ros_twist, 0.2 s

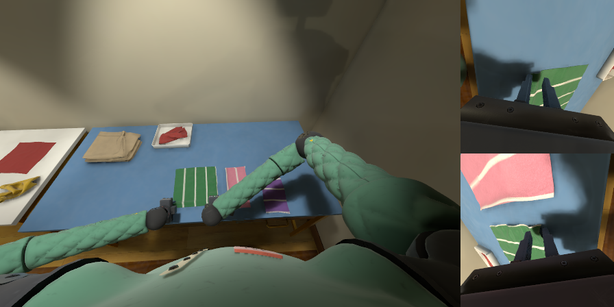R 451 60 826, 56 -1 -83, -83 0 -56, 22. L 451 291 825, 56 -1 -83, 83 -1 56, 22. Base. Camera 137 0 1667, 61 -4 -79, -6 -100 0

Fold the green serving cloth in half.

right_twist: {linear: {x: -0.109, y: -0.007, z: 0.031}, angular: {x: 0.01, y: 0.17, z: 0.00}}
right_gripper: {position: 0.025}
left_twist: {linear: {x: -0.108, y: 0.006, z: 0.032}, angular: {x: 0.01, y: 0.19, z: 0.00}}
left_gripper: {position: 0.025}
cmd_vel: {linear: {x: 0.000, y: 0.000}, angular: {z: 0.00}}
